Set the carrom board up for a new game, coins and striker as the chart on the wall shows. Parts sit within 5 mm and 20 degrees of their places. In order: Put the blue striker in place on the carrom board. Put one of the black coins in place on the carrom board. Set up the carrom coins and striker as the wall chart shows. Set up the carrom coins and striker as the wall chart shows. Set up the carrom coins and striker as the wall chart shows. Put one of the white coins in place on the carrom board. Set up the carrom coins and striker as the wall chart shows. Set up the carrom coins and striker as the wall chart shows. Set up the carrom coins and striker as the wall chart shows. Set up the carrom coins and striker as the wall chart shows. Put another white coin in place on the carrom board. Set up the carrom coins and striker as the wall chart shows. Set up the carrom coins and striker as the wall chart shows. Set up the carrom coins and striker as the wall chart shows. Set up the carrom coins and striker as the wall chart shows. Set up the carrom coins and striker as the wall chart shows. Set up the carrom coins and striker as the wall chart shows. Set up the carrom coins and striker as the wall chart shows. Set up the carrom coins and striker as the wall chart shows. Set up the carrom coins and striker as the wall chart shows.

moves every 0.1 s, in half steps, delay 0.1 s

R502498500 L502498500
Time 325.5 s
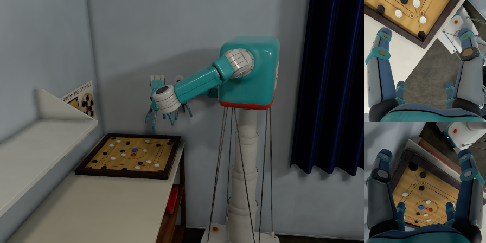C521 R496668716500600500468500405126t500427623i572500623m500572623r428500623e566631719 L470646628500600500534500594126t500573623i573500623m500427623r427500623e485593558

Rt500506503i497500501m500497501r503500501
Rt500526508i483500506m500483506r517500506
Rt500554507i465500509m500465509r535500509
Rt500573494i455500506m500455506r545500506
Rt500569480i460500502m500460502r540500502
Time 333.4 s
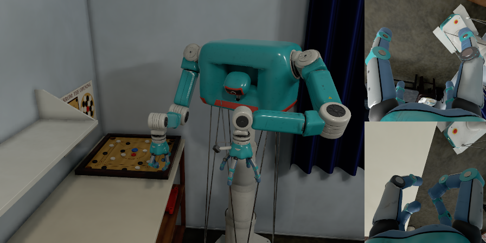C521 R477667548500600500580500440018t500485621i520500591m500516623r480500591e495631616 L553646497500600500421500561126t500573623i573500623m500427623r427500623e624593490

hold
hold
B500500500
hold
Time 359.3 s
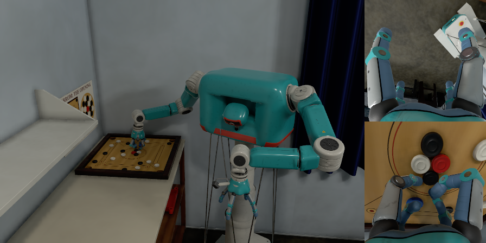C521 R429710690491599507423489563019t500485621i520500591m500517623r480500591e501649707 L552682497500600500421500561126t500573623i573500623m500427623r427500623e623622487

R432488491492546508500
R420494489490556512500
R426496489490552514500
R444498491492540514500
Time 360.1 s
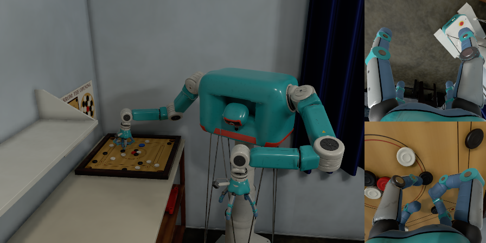C521 R408708687482598504464489593019t500485621i520500591m500517623r480500591e489654696 L552682497500600500421500561126t500573623i573500623m500427623r427500623e623622487

R480506492498500504500
R462514485496500508500
R470520486
R492522496
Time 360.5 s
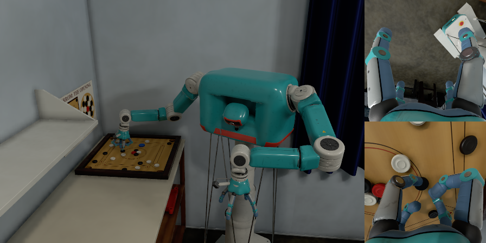C521 R403711685479598503464490593019t500485621i520500591m500517623r480500591e485655693 L552683497500600500421500561126t500573623i573500623m500427623r427500623e623622487

R510512506502500500500
R522502512502500496500
R540498517504500492500
R552498521504500490500
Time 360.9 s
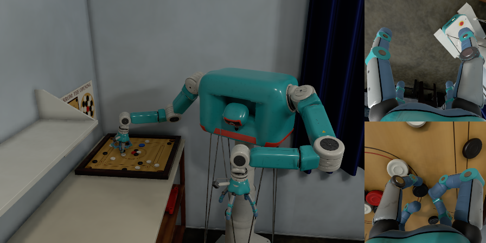C521 R405713686480598504464489593019t500485621i520500591m500517623r480500591e487655693 L552682497500600500421500561126t500573623i573500623m500427623r427500623e623622487

R556498523504500490500
R552498521504500490500
R540498517502500492500
R524498512502500494500
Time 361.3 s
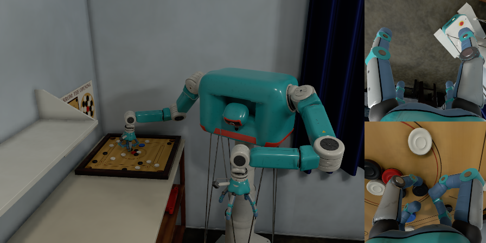C521 R416713690487599507464489592019t500485621i520500591m500517623r480500591e494655698 L552682497500600500421500561126t500573623i573500623m500427623r427500623e623622487

R512498506
hold
hold
hold
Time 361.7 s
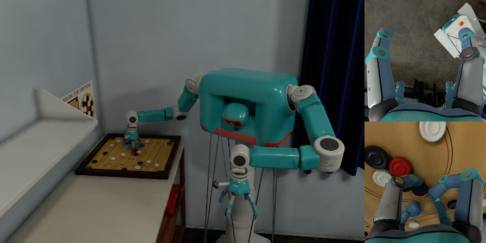C521 R420713692490599508463489592019t500485621i520500591m500517623r480500591e496655699 L552682497500600500421500561126t500573623i573500623m500427623r427500623e623622487

R498486498
R494474500500502502500
R480474508498514506500
R464480516496528512500
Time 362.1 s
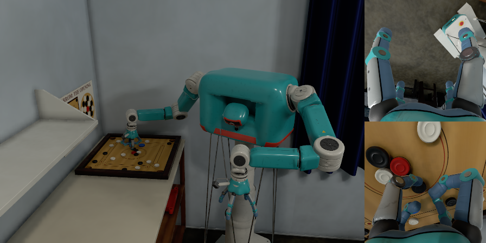C521 R418710692488599508467489594019t500485621i520500591m500517623r480500591e495655699 L552682497500600500421500561126t500573623i573500623m500427623r427500623e623622487

R446488523494544520500e480502484
R436494529494554526500
R430498531498558528500
R430500531502558526500
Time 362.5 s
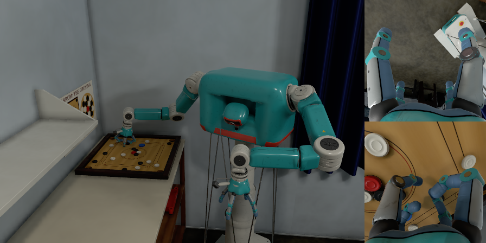C521 R406708697477597510500490599019t500485621i520500591m500517623r480500591e491655696 L552682497500600500421500561126t500573623i573500623m500427623r427500623e623622487

R430498531504558522500
R432498529504556516500
R440498525502548508500
R452496519502538504500
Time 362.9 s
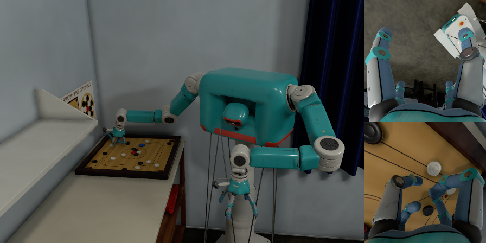C521 R390709704471593525546491588019t500485621i520500591m500517623r480500591e477654685 L552683497500600500421500561126t500573623i573500623m500427623r427500623e623622487

R474496510502520502500
hold
hold
R502498500500500500500
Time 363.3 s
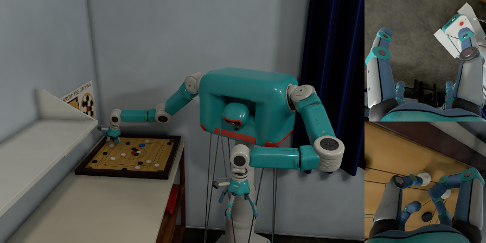C521 R386708706473592528553490584019t500485621i520500591m500517623r480500591e472652683 L552682497500600500421500561126t500573623i573500623m500427623r427500623e623622487

R498500502
R478508512
R460514521
R468518516
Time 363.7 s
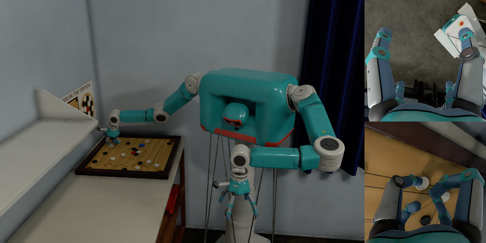C521 R382710708473592528554490584019t500485621i520500591m500517623r480500591e466648680 L552682497500600500421500561126t500573623i573500623m500427623r427500623e623622487

R490520506
R510512496
R522502490500502500500
R538500481500504500500
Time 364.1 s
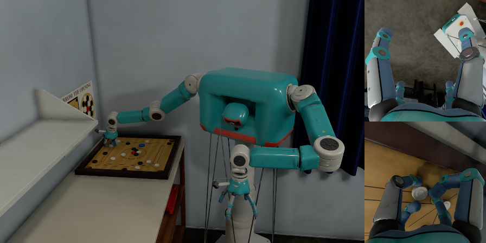C521 R383714708473592528554490584019t500485621i520500591m500517623r480500591e466648679 L552682497500600500421500561126t500573623i573500623m500427623r427500623e623622487

R552498471500506500500
R565498461498508496500
R575498453494506490500t500502498e562540511
R579498449490502482500t500501500e554532511
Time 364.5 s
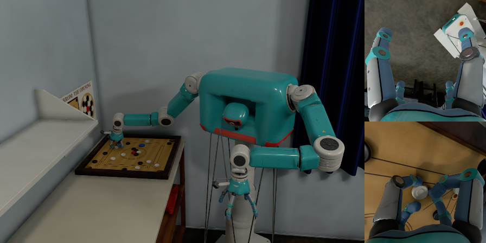C521 R396713699477593528557490581018t500485620i520500591m500517623r480500591e480658682 L552683497500600500421500561126t500573623i573500623m500427623r427500623e623622487

R577496451486494478500t500499500e542522507
R567496457486482478500t500499501e536514510
R556498465490470482500t500499501
R542500475494460486500
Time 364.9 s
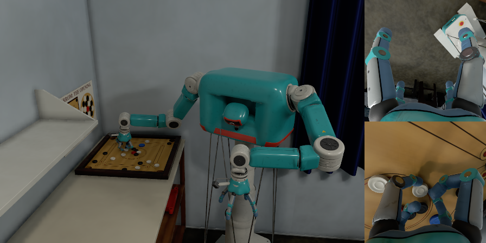C521 R409713691488598519549490587019t500485621i520500591m500517623r480500591e487662683 L552682497500600500421500561126t500573623i573500623m500427623r427500623e623622487

R532498484496458488500
R522496490498460492500
R514498492498466494500
R508498496498480496500
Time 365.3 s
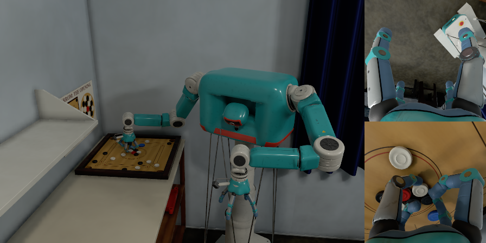C521 R416713687491599513520489597019t500485621i520500591m500517623r480500591e492662687 L552683497500600500421500561126t500573623i573500623m500427623r427500623e623622487

hold
hold
hold
R498486502
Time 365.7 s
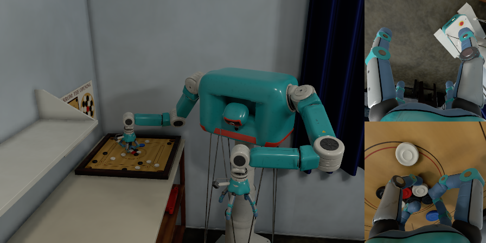C521 R416713686491599512514490598019t500485621i520500591m500517623r480500591e492661689 L552682497500600500421500561126t500573623i573500623m500427623r427500623e623622487

R496474498500500502500
R488474476500496502500
R481480452500490500500
R477488440500488500500
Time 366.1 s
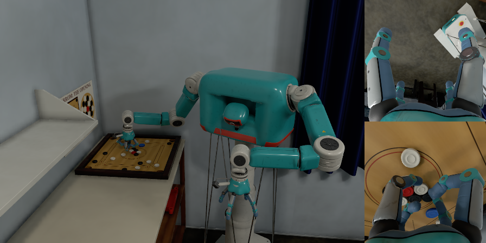C521 R414709683490599511512490599019t500485621i520500591m500517623r480500591e491661688 L552682497500600500421500561126t500573623i573500623m500427623r427500623e623622487

R479494444502490502500
R488498466500494502500
hold
hold
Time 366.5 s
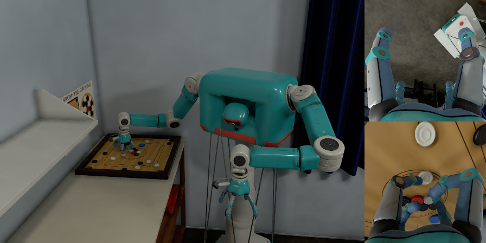C521 R411708673489599511506490599019t500485621i520500591m500517623r480500591e487662684 L552683497500600500421500561126t500573623i573500623m500427623r427500623e623622487

hold
R478504500500500508500
R460512503502500514500
R470520502502500510500
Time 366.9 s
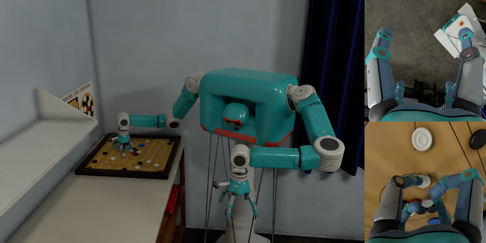C521 R408709673485598511507490599019t500485621i520500591m500517623r480500591e486662683 L552682497500600500421500561126t500573623i573500623m500427623r427500623e623622487

R490522500
R508514500500500498500
R518502500498500496500
R530498500498500492500
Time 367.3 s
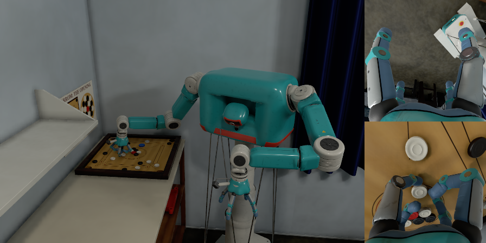C521 R407713673484598511507489599019t500485621i520500591m500517623r480500591e486662682 L552683497500600500421500561126t500573623i573500623m500427623r427500623e623622487

R540498499500500488500t500500499e514500514
R542498499500500486500
R538496499500500488500
R530498500500500490500
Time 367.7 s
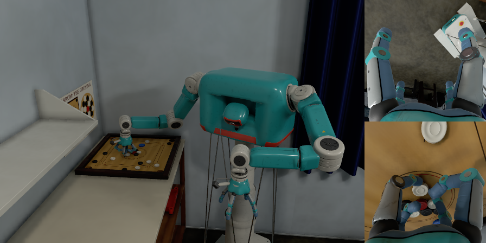C521 R414713673492599511506489599019t500485620i520500591m500517623r480500591e488662684 L552682497500600500421500561126t500573623i573500623m500427623r427500623e623622487

R520498500500500492500t500500501
R510498500
R504498500
hold
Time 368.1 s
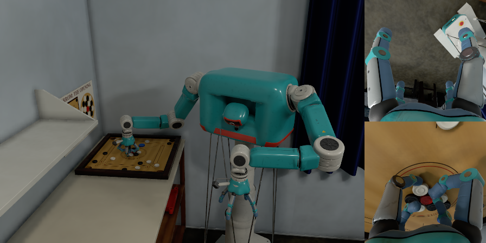C521 R418713673496599511505489599019t500485621i520500591m500517623r480500591e490663684 L552682497500600500421500561126t500573623i573500623m500427623r427500623e623622487

hold
R498486500
R492474502500500504500
R472474506500498510500
R452482511500498516500
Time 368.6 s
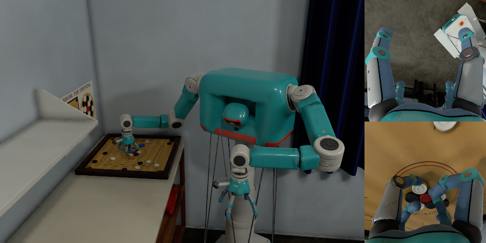C521 R417711673495599511505489599019t500485621i520500591m500517623r480500591e489662685 L552683497500600500421500561126t500573623i573500623m500427623r427500623e623622487

R426488513500498524500
R408494517500498530500
R402498519500498532500
R404500519500496532500
